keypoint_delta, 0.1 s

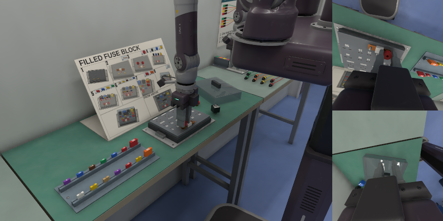R 331 422 1188, 0 100 0, 73 0 -69, 26. L 65 488 787, 0 100 1, -60 0 -80, 23. Base. Camera 554, 0 49 87, 100 -1 0

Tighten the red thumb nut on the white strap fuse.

R500500501 L500500500515501518487501482 B500500500
